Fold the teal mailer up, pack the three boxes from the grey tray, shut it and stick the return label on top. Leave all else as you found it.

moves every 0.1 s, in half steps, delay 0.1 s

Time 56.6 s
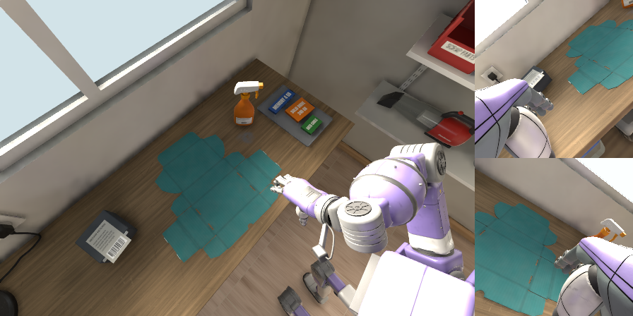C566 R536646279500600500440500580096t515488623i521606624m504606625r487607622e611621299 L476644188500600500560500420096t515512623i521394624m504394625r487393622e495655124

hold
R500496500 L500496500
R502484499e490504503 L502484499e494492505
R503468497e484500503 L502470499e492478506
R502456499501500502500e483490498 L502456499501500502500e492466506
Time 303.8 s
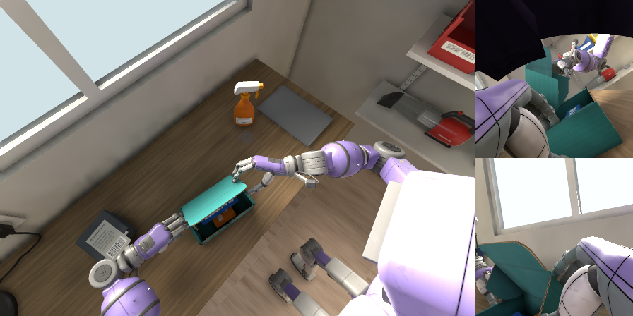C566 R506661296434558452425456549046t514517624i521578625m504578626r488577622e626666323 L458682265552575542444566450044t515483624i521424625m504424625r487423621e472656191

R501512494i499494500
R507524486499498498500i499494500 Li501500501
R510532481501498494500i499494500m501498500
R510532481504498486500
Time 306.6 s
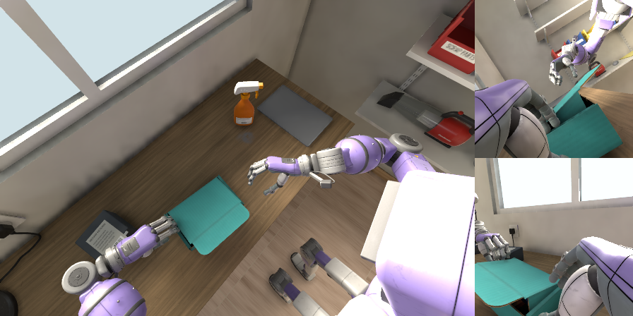C566 R518662296445570455419466547044t515518624i521576625m504576625r487577622e635658325 L451673261548581533438558447040t515483624i521427625m503429624r487424621e469649194

Li501493500m500504498
R503500500 Li501493501m501503498r500498500
hold
Li500493501m501503499
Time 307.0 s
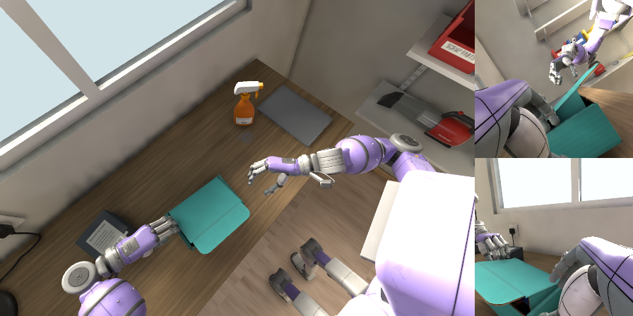C566 R519662296445570455419466547044t515518624i521576625m504576625r487577622e635658325 L450674261548581533438558447042t515483624i521425625m504426625r488422622e469649194

Lr500501500
R500500500 Lm500502499
Li500500499m500496501
R500500500500498500500 L497500500498500501500t500502500i500498499m500493501r499498500
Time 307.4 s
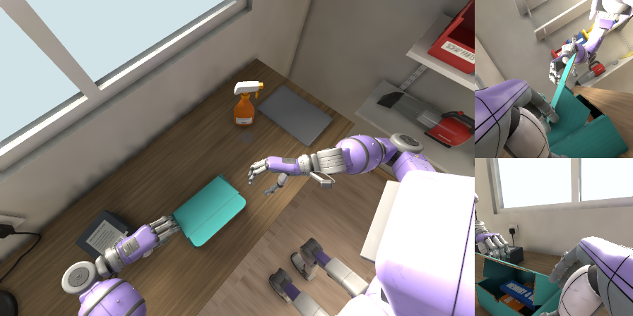C566 R519662296445570455419466547044t515518624i521576625m504576625r487577622e635658325 L450674261547582533438558447044t515483624i521420626m504428624r488423622e469648194

R501498502507490496500 L480494498492494499500t500508500i500494499m500488501r499493500
R504498505518478493500 L462490495483486498500t500513500i500490500m500485501r500487500
R505496506521472491500 L458494496476480496500t500516500i500487500m500483501r500484500
R505496506521472491500 L465504495473478496500t500517500i500488501m500483500r500485499
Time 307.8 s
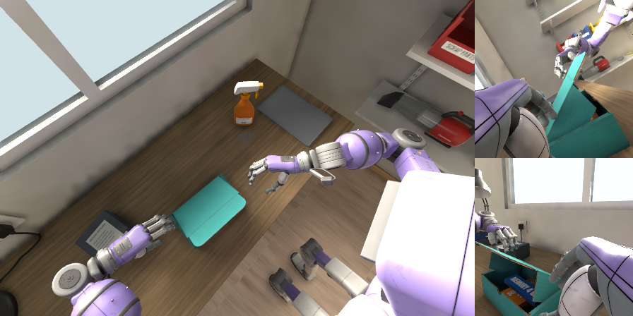C566 R520662296452575455413465535044t515518624i521576625m504576625r487577622e635654328 L445672260546584529442553438066t515493625i521411625m504413625r487412622e468646197

R505496506524472491500 L474506488472476494500t500517499i500485499m500483500r500487500
R504496505524472491500 L482502478472474494500
R504496502522472489500 L493496472473476496500r500494500
R505498503522472489500 L500494469472476497500r500496500
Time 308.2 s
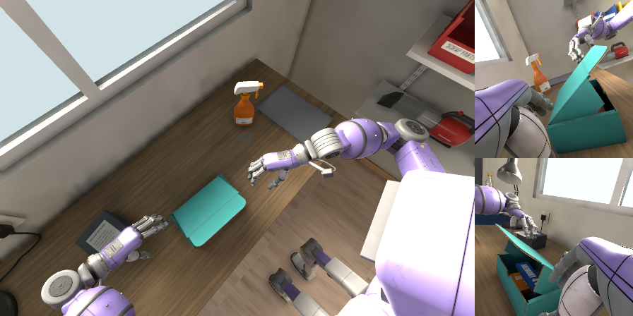C566 R521662298466585460406468511044t515518624i521576625m504577625r487577622e632646331 L440673257545587520457540419096t515511623i521395624m504394626r487396622e468643195

R505496503522470492500 L506490472471476496500e504484439
R505496503522472492500 L511490478472476494500e504484448
R506498501524472491500 L512490490474476493500e504482458
R505500493521470491500 L513490500472476494500e503484472
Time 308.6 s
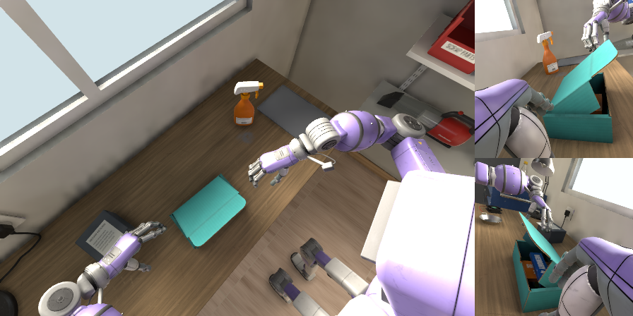C566 R523661299480593469404475486044t515518624i521576625m504577625r487577622e626643333 L441671251545589509473522406096t515512623i521395624m504393626r487393622e468641183

R507502476516468492500 L513490510472476494500
R510506458515468493500 L512492518473476496500
R512510436511466494500 L511494532473476496500
R512514417508464494500e456500500 L513494547472476494500
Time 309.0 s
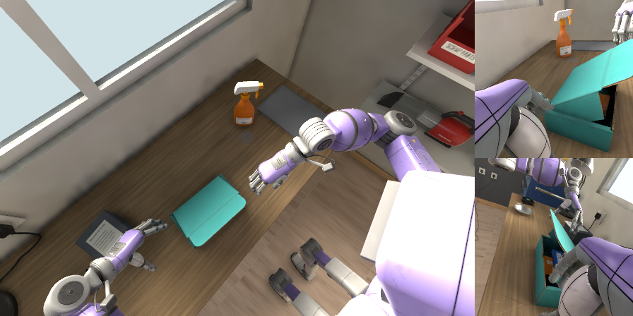C566 R525662292492597478410484461044t515518624i521576625m504577625r487577622e619640334 L444669253547588498491503400096t515512623i521395624m504393626r487393622e468638179

R506516407507466496500e445500496 L513496559472476494500
R497514402510470500500 L514498564473476496500
R474514402516480507500 L513500569473476496500
R453514412523490515500 L515502571472476494500
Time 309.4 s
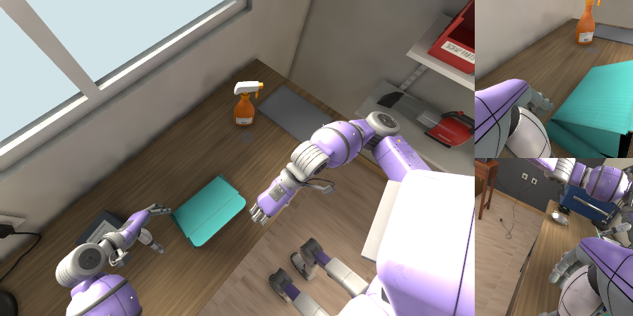C566 R525666272498599485421489439044t515518624i521576625m504577625r487577622e607641334 L448668266551585489509482402096t515512623i521395624m504393626r487393622e467637188

R437514417526496522500 L514502574472476494500
R433514425525502524500 L517502574473476496500
R455508454517504517500 L522502567472476497500
R480502482 L530502558471476496500
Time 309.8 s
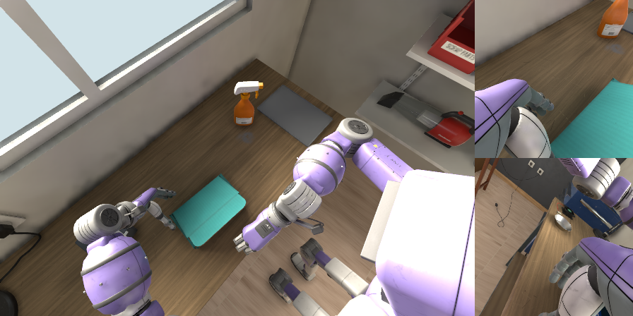C566 R512669256485599503424490435044t515518624i521576625m504577625r487577622e586641328 L451669281557580481525461411096t515512623i521395624m504393626r487393622e466635204

L534500542473476496500
L540500527473476496500
L548498507473476496500e499488508
L552498494473478496500
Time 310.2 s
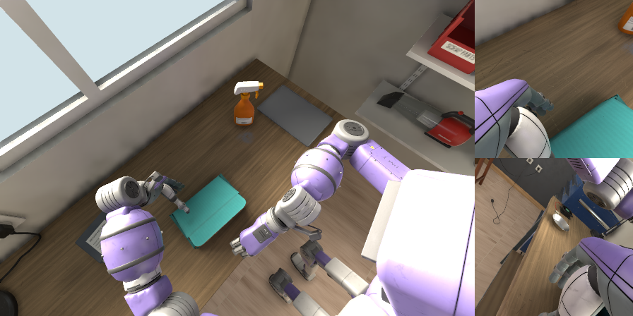C566 R511669256483598504424490436044t515518624i521576625m504577625r487577622e583641326 L460669289563573476538443427096t515512623i521395624m504393626r487393622e468633215

L535498489482484497500
hold
hold
hold
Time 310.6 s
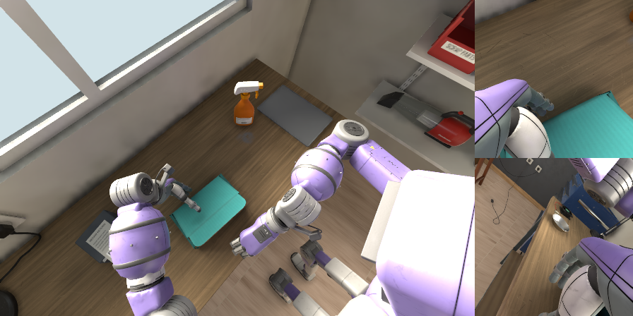C566 R511669256483598504424490436044t515518624i521576625m504577625r487577622e583641326 L466668287567570474543435437096t515512623i521395624m504393626r487393622e467632214

L511512491504502502500
L522524482509502505500
L519524479517500512500
L511514485523500515500
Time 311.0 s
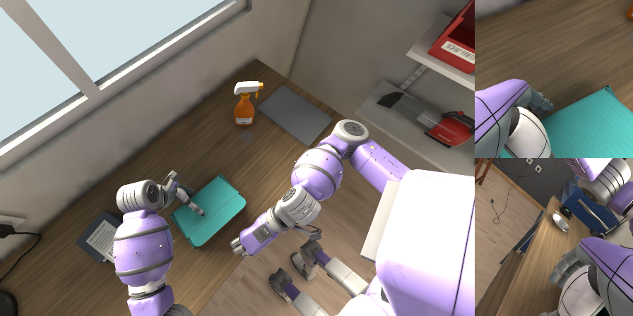C566 R511669256483598504424490436044t515518624i521576625m504577625r487577622e583641326 L468672285565573477545440434096t515512623i521395624m504393626r487393622e467634209

L510512487525500518500
L508514488525500518500
L507516489529500520500
R498504501 L507516489529500520500t499499500
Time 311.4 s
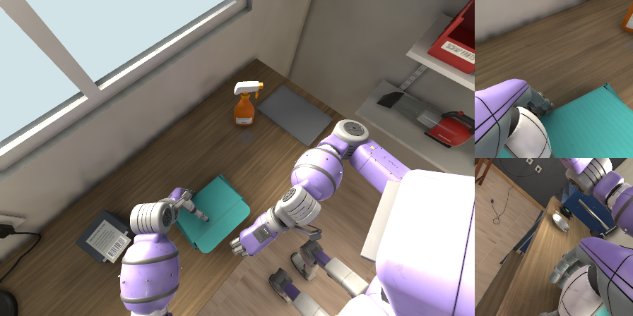C566 R511669256483598504424489436044t515518624i521576625m504577625r487577622e583641326 L470675283552585494552463423096t516513623i521395624m504393626r487393622e466637192

R486528514 L507518489529500520500
R475552529 L505516491528500518500t498499500
R481568524e517530499 L503510495517500512500
R492570512 Lt497500500
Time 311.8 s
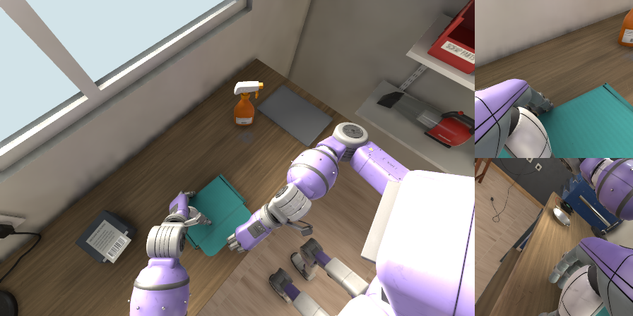C566 R507678260483598504424489436044t515518624i521576625m504577625r487577622e585646326 L471678281542590510556484418096t516511623i521395624m504393626r487393622e468638181

R498562504 L500502500503500500500
R501552502 Lt500501500
R501546502
R500536503 Lt500498501
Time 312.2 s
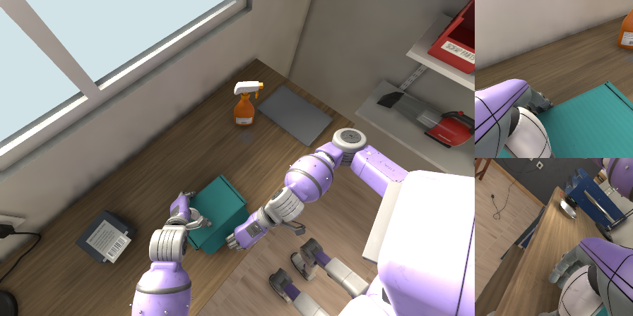C566 R507688260482598504424489436044t515518624i521576625m504577625r488577621e588652325 L471678281541590511556485418096t515514623i521395624m504393626r487393622e468638181

R500522503
R500506500
R500502500
Rr499500500
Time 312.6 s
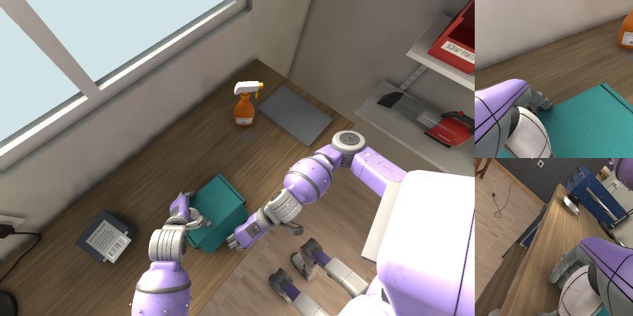C566 R507691260482598504424489436044t515518624i521576625m504577625r488577622e588653324 L471678281541590512556485418096t515513623i521394624m504393626r487393622e468638181

R498500501 L498500501497500500500
R499494506499498498500 L497494503487496490500i499501500
R499488508499494498500 L495486504475494482500
R496478511 L495484507469496479500
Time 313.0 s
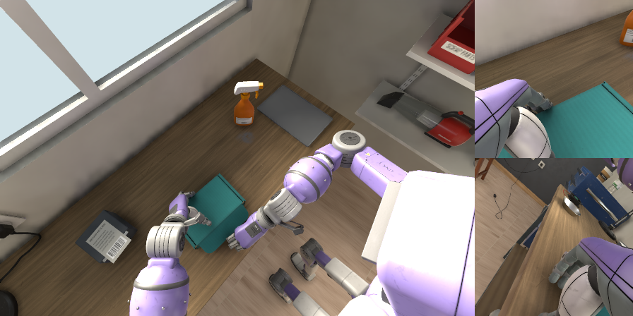C566 R507690260483598504425489435044t515518624i521576625m504577625r488577622e588653324 L470677282545589507556477421096t515512623i521394624m504393626r487393622e468638183

R492470512 L495484507469500479500i500501501e491488562
R486464517 L496486508471500477500e493482563
R479462522 L496486508472500479500m500503500e497488562
R476464525r497501500 L496488508473502480500i500505502m500506501e502494558
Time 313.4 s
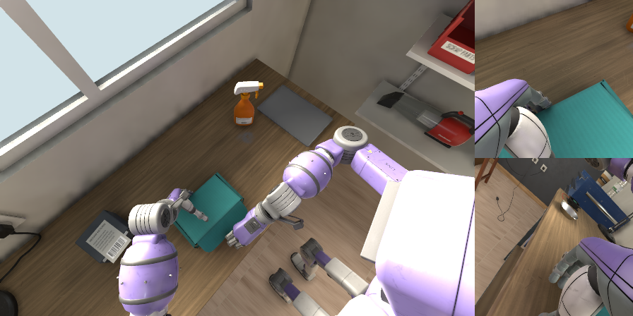C566 R506684262483599503426490433044t515518624i521576625m504577625r489576621e587649326 L469674283559580489552452429096t515512623i521391623m504389625r487390621e466636196

R478474523 L498492507479502484500r500505501e502494553
R484486516 L501496504487500490500i501506502m500508501e501494530
Li501505502m500508501r501505501
Lm500507501r501504501
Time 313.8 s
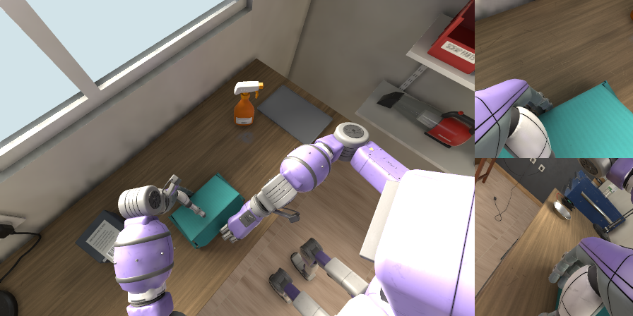C566 R503680266483599503426489433044t515518624i521576625m504577625r487576621e586645326 L468672284565573479547439436096t515512623i521395624m504392625r487392621e466635206

hold
Lm500506501r500503501
Rr499502500
R498498501
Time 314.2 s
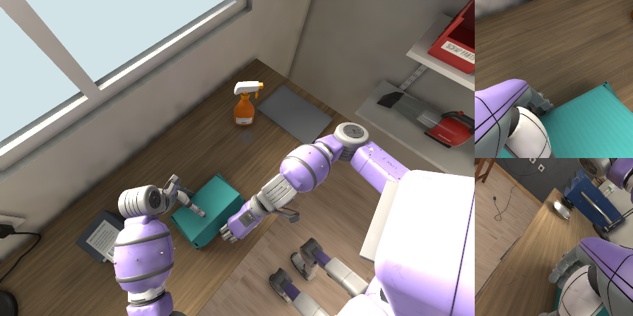C566 R503680266483599503426489433044t515518624i521576625m504577625r487577621e586645326 L468672284565573479547439436096t515512623i521396625m504394625r488394622e466634206

Li500501500
Rr499501501 Lm500505501
Li500499500r500501500
Lm500504501
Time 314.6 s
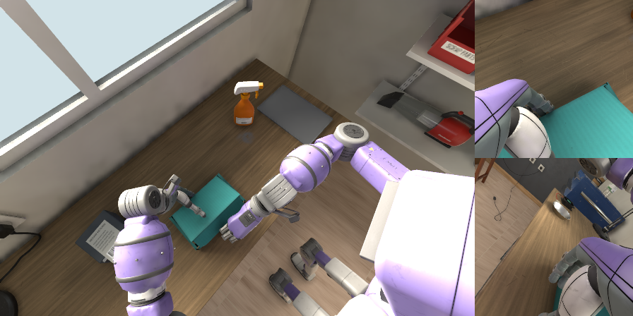C566 R503680266483599503426489433044t515518624i521576625m504577625r487578622e586645326 L468672284565573479547439436096t515512623i521398625m504395625r488395622e466634206

Rr499500500 Li500497499m500503501
hold
R498498504 Li500498499r499500500
R490498510500498500500 L502498496500498500500i500497499
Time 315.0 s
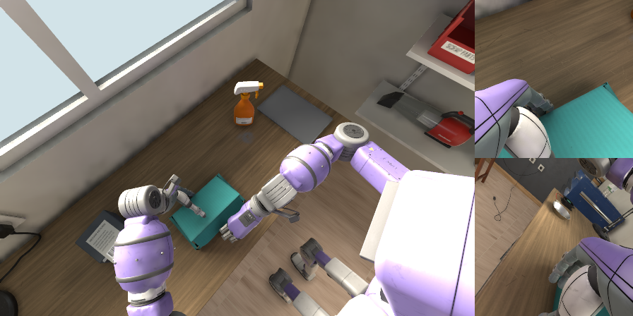C566 R503680266483599503426489434044t515518624i521576625m504577625r487578622e586645326 L469672284565573479547439436096t515512623i521396625m504394626r488394622e466634206

R482498520500496500500 L502498493500496500500
R481498521r499500499 Lm500504500r500500501
R484500516 L502502496
L505504496508500506500i500501500
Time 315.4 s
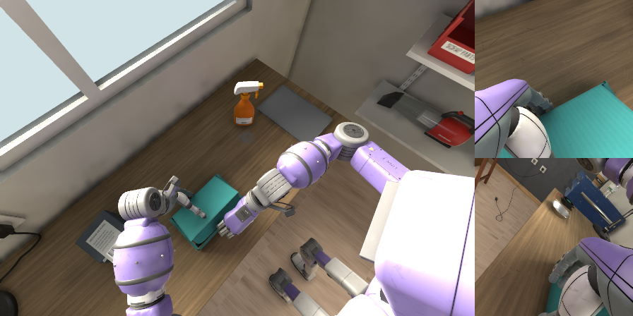C566 R500680269483599503427490432044t515518624i521576625m504577625r487577621e585644326 L469672283566573480548439437096t515512623i521393624m504392625r487393622e466634205

Rr499500500 L506506492517500512500r501501500
R502498499 L508510491521500516500m501505501
R505496496 L510512490522500518500
R508492491 L508512491520500515500
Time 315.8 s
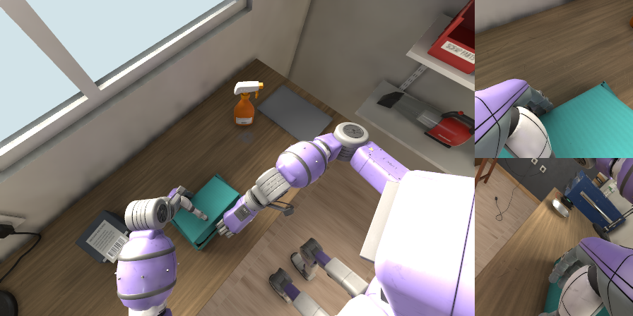C566 R500680270483599503427490432044t515518624i521576625m504577625r487576621e585645326 L469673282559580489553452430096t516513623i521394624m504395625r488394622e466636198

R511492488501500502500r500501501 L506510492516500510500t498500500
R508494491
R503498497r501500500 L502506499t497497501m500498500
L500504500501500502500
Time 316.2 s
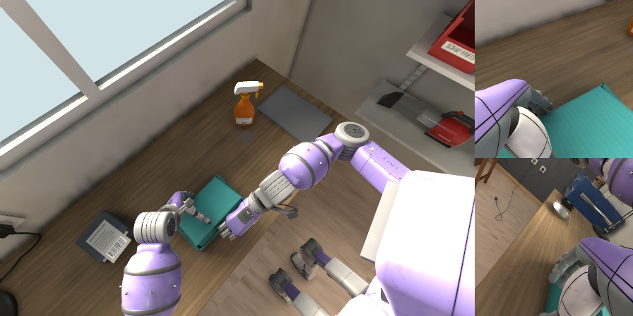C566 R501679268483598503427490432044t515518624i521576625m504577625r487577622e586644327 L470675281554584496556461427096t517514622i521394624m505397626r488394622e466637191

Lt496497501m499497500
R502500499 Lt496496501
R514496491500496500500e504490505 L502506493507496505500
R526490484500492500500 L505510488513492510500t496496501
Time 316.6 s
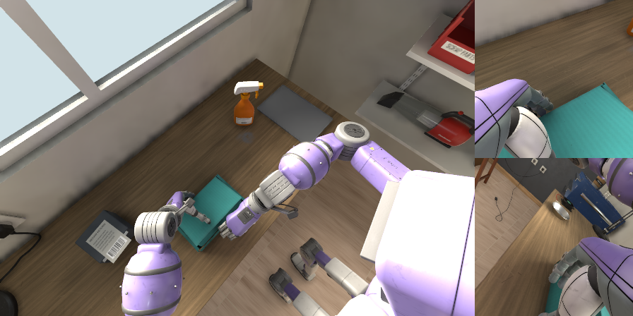C566 R502679268483598503428490432044t515518624i521576625m504577625r488577621e586644327 L470675281553584497556462427096t516514623i521394624m504394626r488394622e466637191

R535482474500492500500 L505510488517494514500m500500499
R539476468 L505512491518498516500
R534474469 L505514493520500518500
R528474474 L503514495520500518500
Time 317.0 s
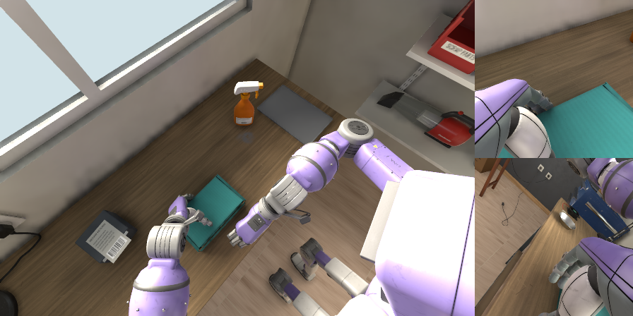C566 R509675262482598503431489429044t515518624i521576625m504577625r488577621e587642328 L471677280545589509562477425096t515511624i521394624m504394625r488394622e467637182

R519474482 L503512495517500514500
R511478491 L503510497515500511500
R505486496 Lt497501499
L500502500
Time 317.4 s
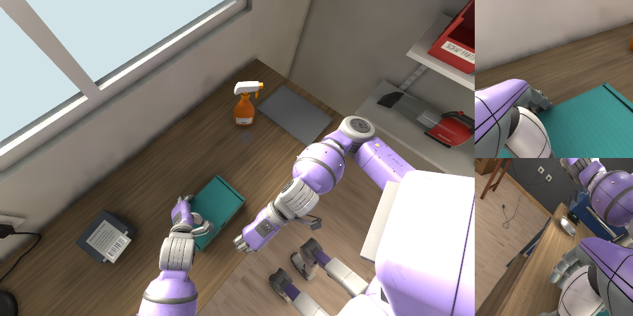C566 R513669259482598503431490429044t515518624i521576625m504577625r488577621e587639329 L471679279536591520564492424096t515511623i521394624m504394625r488394622e469637175

L498492501499500498500
L493474501497500497500
L478446492t500501500
L468432480t502501500
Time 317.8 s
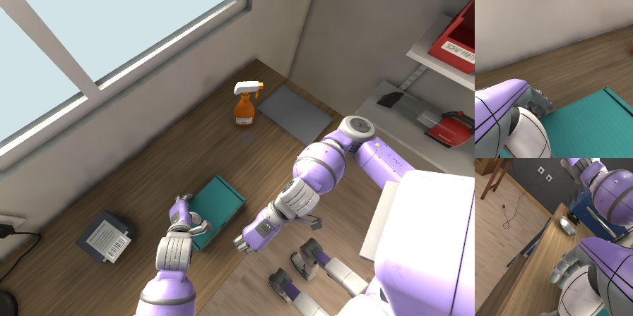C566 R513669259483598502431490429044t515518624i521576625m504577625r488577621e587639329 L469673279537591519564490424096t513512623i521394624m504394625r488394622e469636175

L476450483
L492482494t502500500
hold
hold
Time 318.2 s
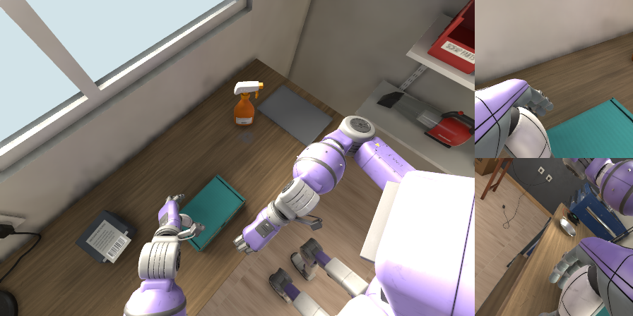C566 R513669259483598502431490429044t515518624i521576625m504577625r488577621e587639328 L466667277537591519564490424096t515512623i521394624m504394625r488394622e469634174

hold
hold
hold
L500500500
Le500494500
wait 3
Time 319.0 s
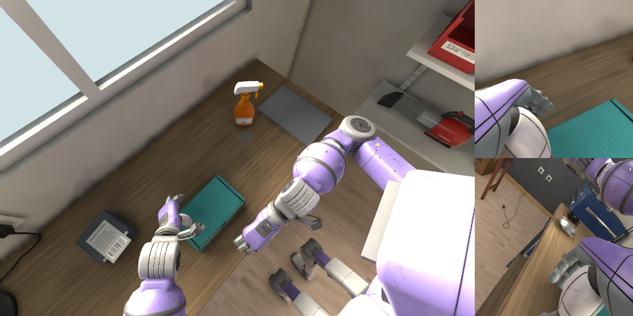C566 R513669258483598502431490429044t515518624i521576625m504577625r488577621e587639328 L466667277537591519564490424096t515512623i521394624m504394625r488394622e469633174

hold
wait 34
R493498514497516497500 L479492481503508513500t500496501i500503501m500502500r500501500
R483496527495532497500 L458484465506516526500t500487502i500512502m500508501r500506500
R478494533493538498500 L449480457508518532500t499483501i500516501m500513500r500511500
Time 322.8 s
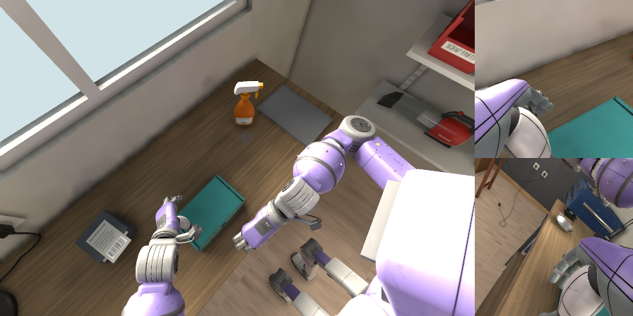C566 R512669261484599503425490435044t515518624i521576625m504577625r488577621e587639329 L463666274532593519561495421096t516510623i521396625m504395625r488395622e469632172

R480494535495538497500 L450480455508518532500t499486500i500513500m500512500r500511500
R481494537495538497500 L450482455508518532500t500489500i500511500m500512500r500511500
R481494534495538497500 L450484455510516534500t500488500i500512500m500512500r500511500
R480496535495538497500 L447486455511512535500t500485500i500512500m500512500r500511500
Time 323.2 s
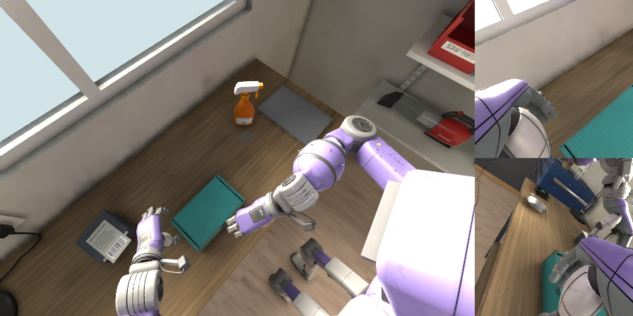C566 R507668269487599502408489462044t515518624i521576625m504577625r488577621e588639329 L449662264509597523547516413059t515489624i521417626m504414625r488411622e474627159

R478496533495538497500 L447490455512506534500t500488500i500512500m500512500r499511500
R481494534495538497500e496494501 L450498455514498533500i500505500m500512500r499512500
R481494534495536497500e492490499 L454504457515490531500t500499500i500504500m500505500r500511500
R483494532495534497500 L464508465514484527500t500502500i500501500r500506500
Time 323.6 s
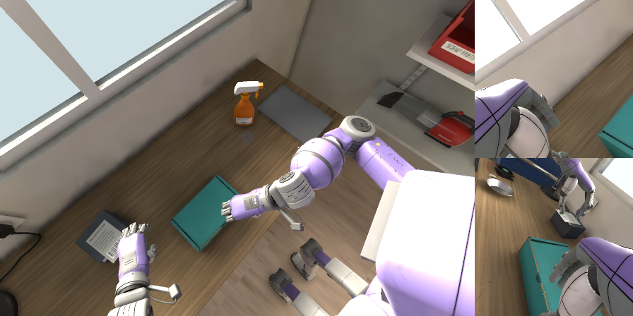C566 R503667276491600500401491490044t515518624i521576625m504577625r488577621e586638328 L438661255485593533541536416035t515478624i521428625m504428625r487426622e481621149

R483494530495534497500 L473512473514480520500t500495499i500506499m500501499r500503500
R481496531495534497500 L479518478516476516500t500498500i500501500m500502500
R483496530495532497500 L482520481516474513500t500494499i500503500m500502500
R483496530495532497500 L482518484516472513500t500501500i500498500
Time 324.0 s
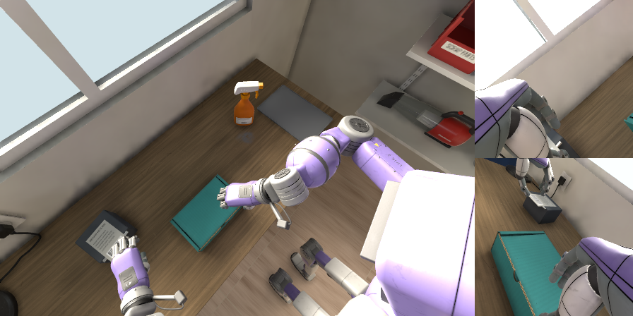C566 R500665283493600498401493515044t515518624i521576625m504577625r488577621e584638327 L432664250468586539549550429031t515475624i521431625m504429625r487429622e484619145

R481496534495536497500 L482520484517470514500i500499500
R480496535495538497500 L480520485518470516500
R480494535495538497500 L479520484518468516500
R481494534495536497500 L479520484518470516500
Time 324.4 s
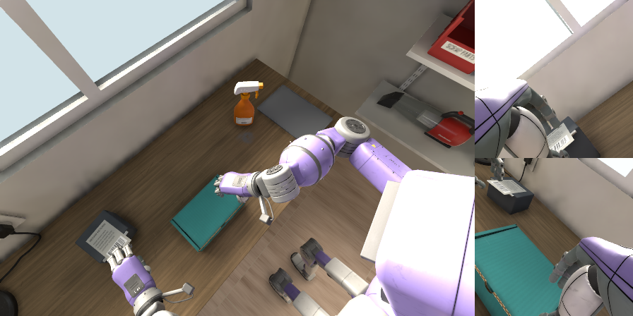C566 R496665289494600495408497538044t515518624i521576625m504577625r488577621e581637326 L428667247452578540556562445032t515476624i521430625m504429625r487429622e484621145

R481494534495538497500e480486491 L482522484518470516500
R485496528496530498500 L484516487515474511500
R491498515499516498500 L492508494508486506500
hold
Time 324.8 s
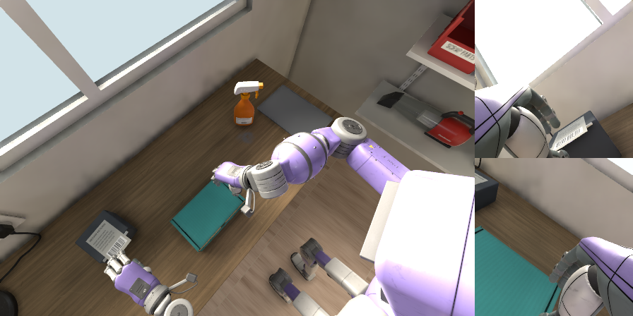C566 R493664296495600493419500559044t515518624i521576625m504577625r488577621e577635324 L423671244438568538559573465032t515477624i521430625m504429625r487429622e481625149

hold
hold
L477520516501500504500
L455536530505502509500
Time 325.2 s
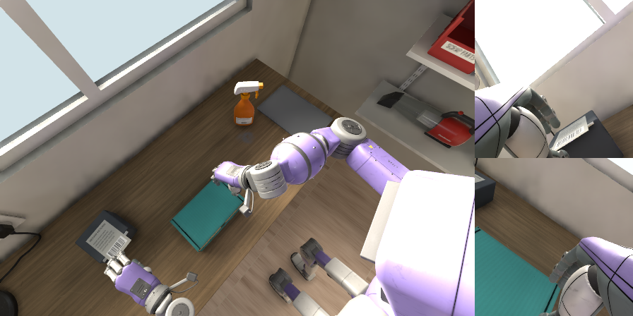C566 R493663295495600493419500559044t515518624i521576625m504577625r488577621e577635324 L422672245436567538557574466032t515477624i521430625m504429625r487429622e479627151

L451528532
L462512523
L480500511
hold
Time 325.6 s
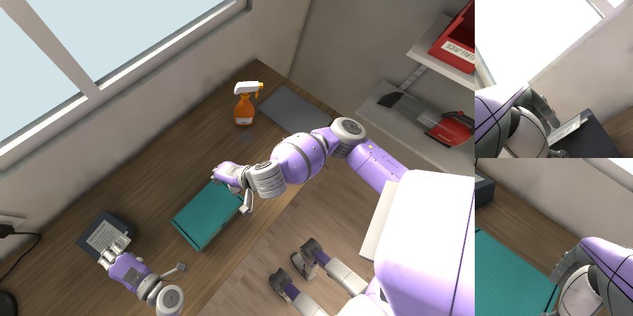C566 R493664295495600493419500559044t515518624i521576625m504577625r488577621e577635324 L414676250435565540555576466032t515477624i521430625m504429625r487429622e476631157

hold
L500500500t500499500i500502500m500502500r500504500
Lt500496500i500504500m500505500r500506500
Li500504500r500506500
Li500505500m500505500r500506500
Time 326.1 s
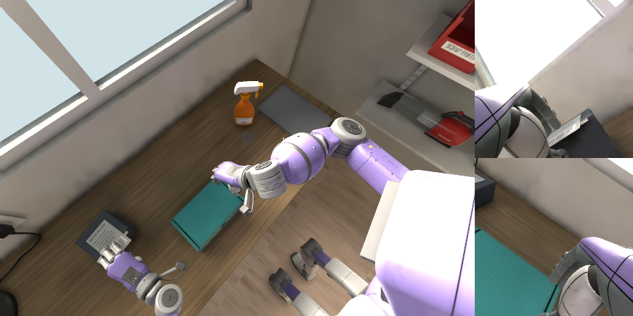C566 R493664295495600493419500559044t515518624i521576625m504577625r488577621e577635324 L414676250435565540555576466027t515474624i521433625m504433625r487434622e476631157

Lt500497500i500505500m500505500r500506500
Li500505500m500505500r500506500
Lt500497500i500505500m500505500r500506499
Lt500497500i500505500m500505500r500506499
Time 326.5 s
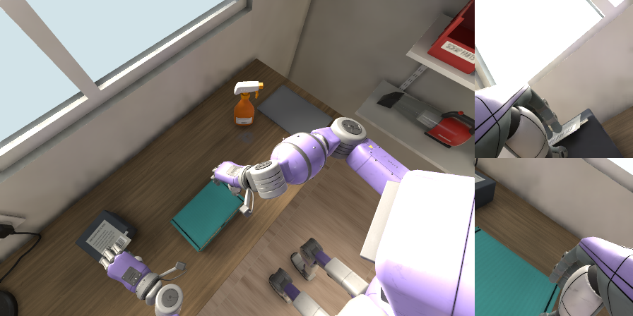C566 R493664295495600493419500559044t515518624i521576625m504577625r488577621e577635324 L414676250435565540555576466017t515471624i521439625m504439625r487441622e476631157

Lt500497500i500505500m500505500r500506500
Lt500496500i500505500m500505500r500505500
Lt500496500i500505500m500505500
Lt500496501i500506500m500500499r500501500
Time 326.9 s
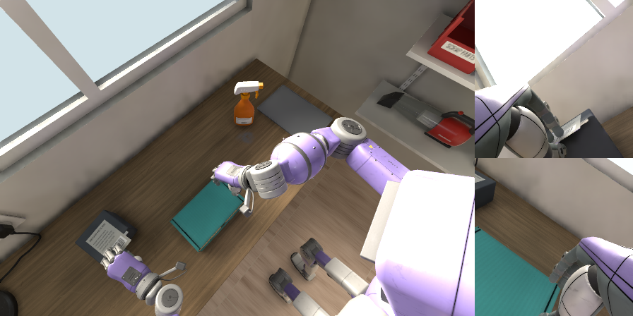C566 R493664295495600493419500559044t515518624i521576625m504577625r488577621e577635324 L414676250435564540555577466008t515467624i521445626m504444626r487448622e476631157

Lt500498500i500501499m500499499
Lt500493498i500505498m500504499r501502499
hold
Lt500492498i499507498m500505499
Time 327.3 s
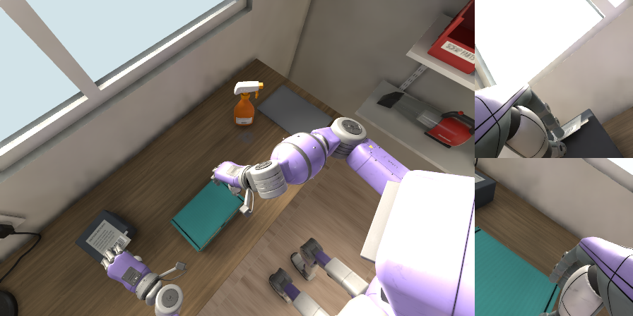C566 R493664295495600493419500559044t515518624i521576625m504577625r488577621e577635324 L414676250435564540555577466005t515465624i521446626m504445625r488449622e476631157

L500502500500500500500t501491497m501505498r500501500
Lt501490497i499507497m501506498
Lt501490497i500508497
hold
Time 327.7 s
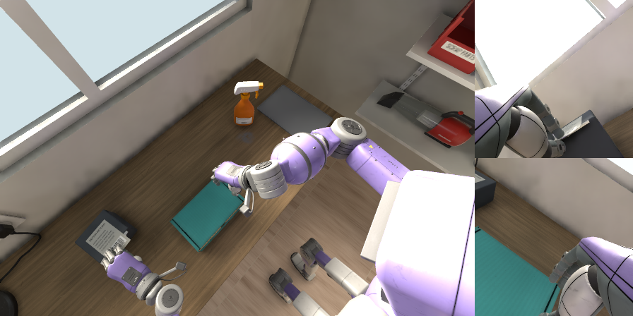C566 R493664295495600493419500559044t515518624i521576625m504577625r488577621e577635324 L414675250434564540554577467002t515464624i521448625m504446626r488449622e476631157

Lt501489496i499508497m500506497r500502499
L498498501t501488496i499509497m500507497
L500488500t502487495i499510496m500507496
L502474499t502486495i499511495m501508496
